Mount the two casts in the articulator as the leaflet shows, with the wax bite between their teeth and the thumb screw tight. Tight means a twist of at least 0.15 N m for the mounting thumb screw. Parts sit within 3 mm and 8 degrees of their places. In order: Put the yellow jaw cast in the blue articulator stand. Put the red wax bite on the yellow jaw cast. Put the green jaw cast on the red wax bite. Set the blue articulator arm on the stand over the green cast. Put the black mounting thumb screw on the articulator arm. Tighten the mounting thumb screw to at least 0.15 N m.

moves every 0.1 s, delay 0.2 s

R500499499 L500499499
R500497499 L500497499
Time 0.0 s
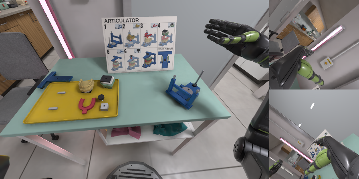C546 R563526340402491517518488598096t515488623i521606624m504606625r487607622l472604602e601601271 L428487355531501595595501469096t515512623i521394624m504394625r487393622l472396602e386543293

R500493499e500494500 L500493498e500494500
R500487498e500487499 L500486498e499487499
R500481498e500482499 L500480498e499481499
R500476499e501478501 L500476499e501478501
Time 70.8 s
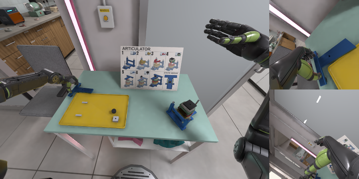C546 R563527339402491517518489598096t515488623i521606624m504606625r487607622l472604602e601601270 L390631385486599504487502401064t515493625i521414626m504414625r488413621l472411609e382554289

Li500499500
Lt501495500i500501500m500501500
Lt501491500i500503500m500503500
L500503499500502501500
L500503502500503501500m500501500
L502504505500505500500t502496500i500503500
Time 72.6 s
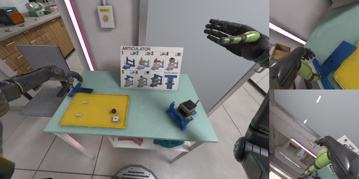C546 R563527339402491517518489598096t515488623i521606624m504606625r487607622l472604602e601601270 L395630392487599507463501407063t515492624i521415625m504414625r488413621l472412610e388560295

L521497488499503497500t500502500i500499500e496492497
L517498490499502498500e497496497
L512498492499502499500e498499498
L507498495
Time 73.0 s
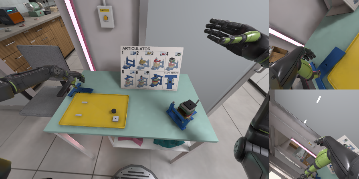C546 R563526339402491517518489598096t515488623i521606624m504606625r487607622l472604602e601601270 L402627389490599506459502409053t515486624i521418625m504417625r488416621l472414609e385556292

hold
hold
hold
hold
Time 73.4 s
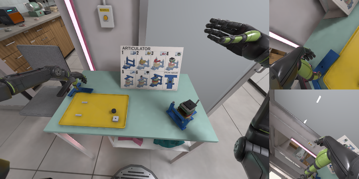C546 R563526339402491517518489598096t515488623i521606624m504606625r487607622l472604602e601601270 L405627387491599506458501409057t515489624i521417625m504417625r488416621l472414609e384555291

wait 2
L499500497501500503500
L497501495503501507500
L495501494505501511500
L495502492506502514500
L495503491506502515500
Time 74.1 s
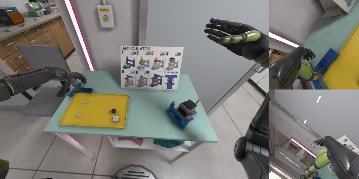C546 R563526339402491517518489598096t515488623i521606624m504606625r487607622l472604602e601601270 L404628386486599508457501410057t515489624i521417625m504417625r488416621l472414609e384555291

L495504491506502514500
L496506494505501510500
L498509496503501506500
L499509498
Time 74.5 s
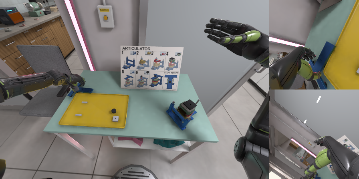C546 R563526339402491517518489598096t515488623i521606624m504606625r487607622l472604602e601601270 L400629383466593517455500411057t515489624i521417625m504417625r488416621l472414609e381552288

L500507500
L501503503
L502500505500501501500e506497507
L503499506500502501500
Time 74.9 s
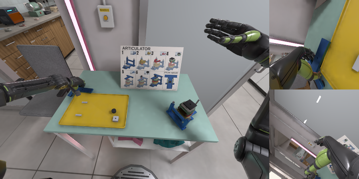C546 R563526339402491517518489598096t515488623i521606624m504606625r487607622l472604602e602601270 L399633383462590520454500411057t515489624i521417625m504417625r488416621l472414609e382554288

L504499508500504500500
L504499508500505500500
L504499508500505500500
L504499507500506500500
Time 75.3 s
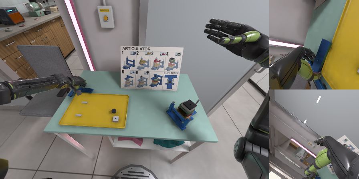C546 R563526339402491517518489598096t515488623i521606624m504606625r487607622l472604602e601601270 L400634386462590521451500413059t515491624i521417625m504417625r488416621l472414609e384554291

L504498507501506500500
L503498506501504500500e504505504
L503498504501503500500e502507502
hold
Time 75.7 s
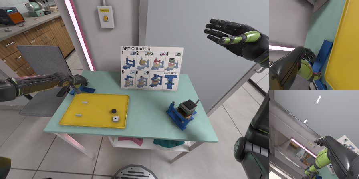C546 R563526339402491517518489598096t515488623i521606624m504606625r487607622l472604602e601601270 L402634390464590524444500417058t515490624i521417625m504417625r488416621l472414609e387553294

hold
Lt499498501
hold
Lt499498500
hold
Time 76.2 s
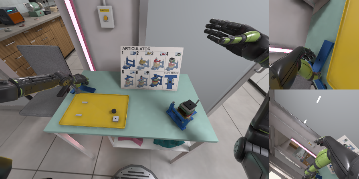C546 R563526339402491517518489598096t515488623i521606624m504606625r487607622l472604602e601601270 L403634391465590526442500419058t515490625i521417625m504417625r488416621l472414609e387555294

hold
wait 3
L501498497499498499500t499500500
L501498496499496498500
L501497496498493495500t500501500
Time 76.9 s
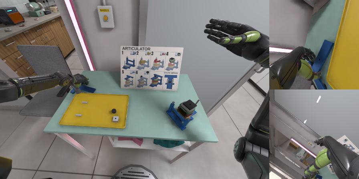C546 R563526339402491517518489598096t515488623i521606624m504606625r487607622l472604602e601601270 L403634391465590525442500418057t515489625i521417625m504417625r488416621l472414609e387555294

L502496495497489493500
L503497496496486491500
L504498498496486491500
L503500498497487492500
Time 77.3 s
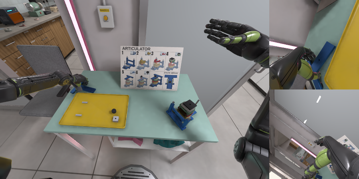C546 R563526339402491517518489598096t515488623i521606624m504606625r487607622l472604602e601601270 L403633389469594518453501412057t514489625i521417625m504417625r488416621l472414609e386555294

L502502498497489493500
L501503498498493495500
L501502498499497498500
L501500498500499499500
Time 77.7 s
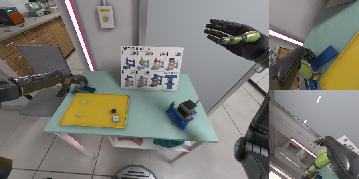C546 R563526339402491517518489598096t515488623i521606624m504606625r487607622l472604602e601601270 L405634388479597508470501405057t514490625i521417625m504417625r488416621l472414609e387555295

L501499499
hold
Lt501494500i500506500m500506500r500506500l500506500
Lt501488500i500512500m500512500r500512500l500512500
Li500512500m500512500r500512500l500511500
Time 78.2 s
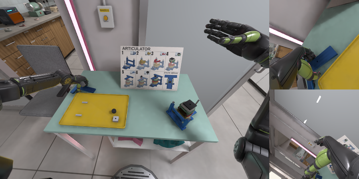C546 R563526339402491517518489598096t515488623i521606624m504606625r487607622l472604602e601601270 L405635388480598507472501404057t514490625i521417625m504417625r488416621l472414609e388556295

Lt500498500i500501500m500501500r500507500
Lt500492498i500503499m500500499r500504500l500503500
Lt501481495i499508497m500503498
Lt502474493i499513497m500506498r500501500
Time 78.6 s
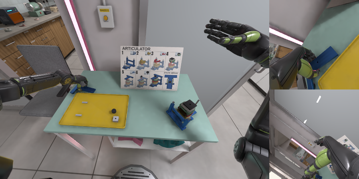C546 R563526339402491517518489598096t515488623i521606624m504606625r487607622l472604602e601601270 L405635388480598507472501404038t515481625i521427626m504427626r488428621l472426609e388556295

Lt502477493r500505499
Lt501475493i500517497m500509498l500503500
hold
Lt501476493i500517496
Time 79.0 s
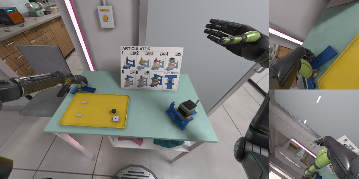C546 R563526339402491517518489598096t515488623i521606624m504606625r487607622l472604602e601601270 L405635388480598507472501404035t516476624i521427625m504427625r487429622l472428609e388556295

Lt501477493i500515496
Lt500480495i500513497m501507499
Lt500482496i499512498m501506499r500502500
Lt499483496i499511498
Lt499484496m500505498
Lt499486497i500510498
Lt499487497i500509498m500504499
hold
L500499498
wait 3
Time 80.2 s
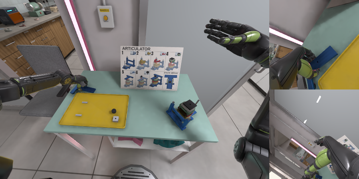C546 R563526339402491517518489598096t515488623i521606624m504606625r487607622l472604602e601601270 L405635388480598507472501404035t515478624i521428626m504428625r487431621l472430609e387556295

L500496498
L500491498
L500480499
L501469500
Re500499501 L501457500e496481496
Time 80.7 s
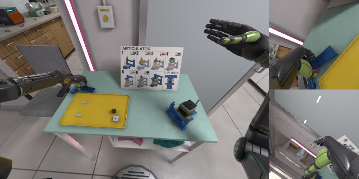C546 R563526339402491517518489598096t515488623i521606624m504606625r487607622l472604602e601601270 L405633388480598507472501404035t515478624i521428625m504427626r487432621l472430609e387555294

L502449499
L501444499
L501444500
L501445500
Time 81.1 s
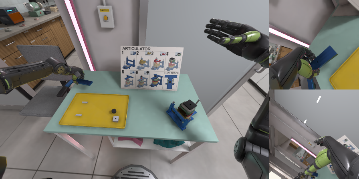C546 R563526339402491517518489598096t515488623i521606624m504606625r487607622l472604602e601601270 L405615388480598507472501404035t515478624i521428625m504427626r487432621l472430609e384548291

L501450500e502482499
L501461500e503484500
L501474499
L501487499
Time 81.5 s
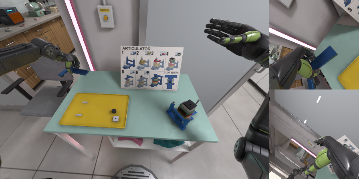C546 R563526339402491517518489598096t515488623i521606624m504606625r487607622l472604602e602601270 L405592388480598507472501404035t515478624i521428625m504427626r487431621l472430609e383541289

hold
hold
hold
B500498498
B500490491
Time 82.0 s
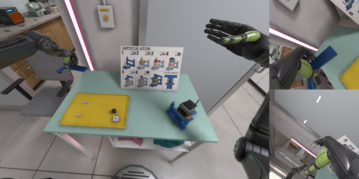C546 R563526339402491517518489598096t515488623i521606624m504606625r487607622l472604602e602601270 L405588388480598507472501404035t515478624i521428625m504427626r487431621l472430609e384538289

B500479482
B499468473
B498458465
Lt501486497m500505498 B498451458
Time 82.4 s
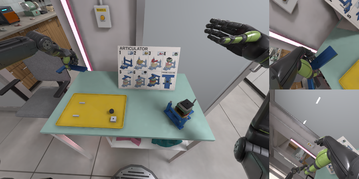C546 R564526339402491517518488598096t515488623i521606624m504606625r487607622l472604602e604601270 L406589388481598507472501404035t515478624i521428625m504427626r487431621l472430609e386538289

B498446453
B497441449
B497439448
B497440448
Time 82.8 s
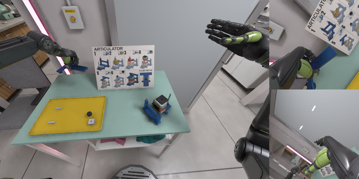C546 R564527339402490517518489598096t515488623i521606624m504606625r487607622l472604602e602601270 L406588388480598507471501404035t515478624i521428625m504428625r487432621l472430609e384538289

B497442449
Lt500483497i500513498m500503500r500501500l500502500 B497447454
B498453460
Lt501485497m500504500r500501500 B498461467
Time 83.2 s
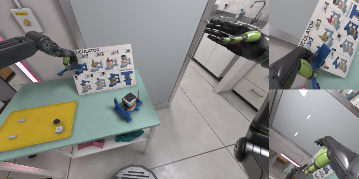C546 R563526339402491517518489598096t515488623i521606624m504606625r487607622l472604602e601601270 L404588388480598507472501404034t515478624i521427626m504431624r487432621l472430609e383538288

Lt502487497i500511497r500501500 B499471475
Lt502490498i499509498m500503499 B500482484
Lt502492498i499508498m500501499
Lt501493499i499507499
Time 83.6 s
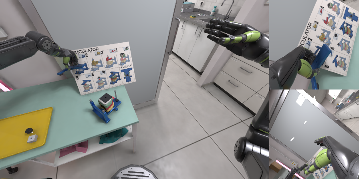C546 R563526339402490517518489598096t515488623i521606624m504606625r487607622l472604602e600601270 L404588388479598507472501404033t514477624i522427626m504431625r487434621l472432609e382538289

hold
Lt501491499i500508499
Lt501490498
hold
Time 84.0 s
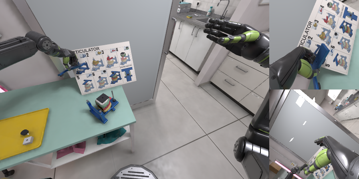C546 R563526339402491517518488598096t515488623i521606624m504606625r487607622l472604602e602601270 L404589388480598507472501404034t515479625i521427626m504431624r487434621l472432609e384538289

Lt500492498i500507498
Lt500493499
hold
Lt501490498i499508498
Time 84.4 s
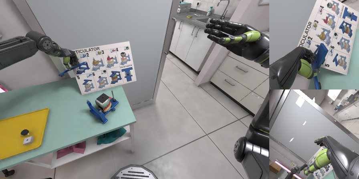C546 R563526339402491517518489598096t515488623i521606624m504606625r487607622l472604602e601601270 L405588388480598507472501404034t515478624i522427626m504432624r487434621l472432609e383538289

L501498498t501488498i499508499m500501500
L506498494500497500500
L513498488500492500500t502488498i499510499m500501500l500501500
L522497479500486499500t502490498m500501500l500502500
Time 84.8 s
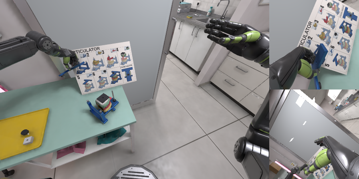C546 R563526339402491517518489598096t515488623i521606624m504606625r487607622l472604602e602601270 L405588388480598507472501404034t515478624i521427625m504432624r487434621l472432609e384538289

L531497470500481499500t502492498i500510498
L539497462500475499500t501493499i500509498
L545497457500471499500t501494499i500508498m500499500e510486508
L547498456500470499500t501494499i499507499e518484516
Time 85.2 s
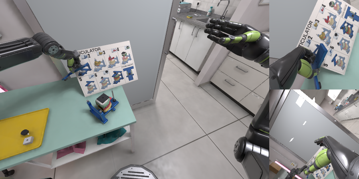C546 R563526339402491517518489598096t515488623i521606624m504606625r487607622l472604602e602601270 L413589380480598503491501400032t515477624i521427626m504433624r487434621l472434609e382536286

L546499456500469499500m500499501e524485522
L546502455499469499500e531487527
L544504457499470499500e536489529
L539511460499473499500e536495528
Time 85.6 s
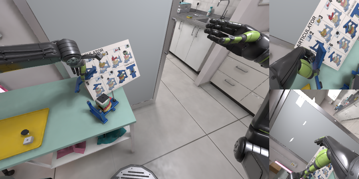C546 R563526339402491517518489598096t515488623i521606624m504606625r487607622l472604602e601601270 L432589361482598496535503406034t515479625i521427626m504432625r487434621l472434609e388530292

L533517465499477500500t500495499i500504499r500497500l500495500
L524522474499483500500t499502501i500498500m500499500r500496500l500494500
L515522483499489500500
L506513491
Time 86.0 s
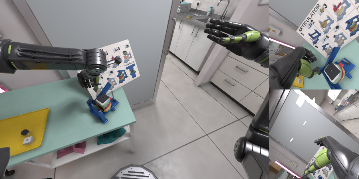C546 R563526339402491517518489598096t515488623i521606624m504606625r487607622l472604602e601601270 L448593344486599491568504427024t516472624i521434625m504432625r487433621l472433609e402528303

hold
L499499499499500499500
hold
L499499499500500500500
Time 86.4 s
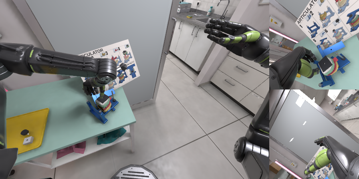C546 R563526339402491517518489598096t515488623i521606624m504606625r487607622l472604602e601601270 L452599340486599490575503434029t515475625i521432625m504431625r487430621l472428609e407531307

hold
hold
L500494499
L500489499e502488497
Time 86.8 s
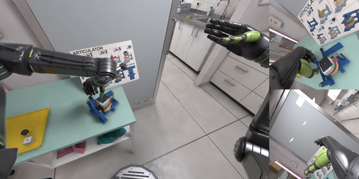C546 R563526339402491517518489598096t515488623i521606624m504606625r487607622l472604602e601601270 L452599340487599489575503434029t515475625i521432625m504431625r487430621l472428609e407531307

L499482499e503481495
L499477499e501482494
L500479499
L500486499
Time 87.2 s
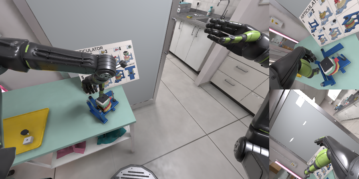C546 R563526339402491517518489598096t515488623i521606624m504606625r487607622l472604602e601601270 L452595340487599489575503434029t515475625i521432625m504431625r487430621l472428609e407526305

L499492500
hold
hold
hold
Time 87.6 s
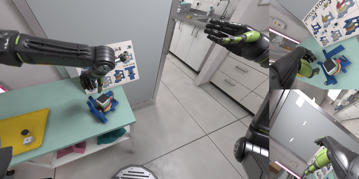C546 R563526339402491517518489598096t515488623i521606624m504606625r487607622l472604602e601601270 L452588340487599489575503434029t515475625i521432625m504431625r487430621l472428609e407523304

hold
hold
L499500499
hold
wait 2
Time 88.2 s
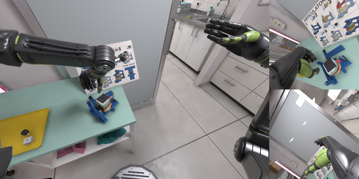C546 R563526339402491517518489598096t515488623i521606624m504606625r487607622l472604602e601601270 L452589340487599489575503434029t515475625i521432625m504431625r487430621l472428609e407523304

B499502500
B498509500
B495519500
B492530500
B490539500
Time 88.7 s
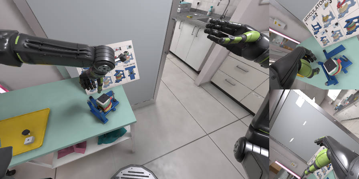C546 R563527339402490517518489598096t515488623i521606624m504606625r487607622l472604602e600601270 L452588340486598489575503434029t515475625i521432625m504431625r487430621l472428609e406523304

B488547500
B486553500
B484558499
B484561499
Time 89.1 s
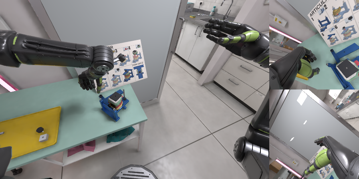C546 R562526339402491517518488598096t515488623i521606624m504606625r487607622l472604602e604601271 L451589340487599489575503434029t515475625i521432625m504431625r487430621l472428609e409523304

B484562500
B484563500
B484561500
B485557500
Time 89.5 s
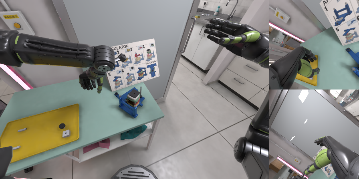C546 R563526339402491517518489598096t515488623i521606624m504606625r487607622l472604602e604601271 L452588340487599489575503434029t515475625i521432625m504431625r487430621l472428609e410523305

B486552500
B488546500
B490538500
B492528500
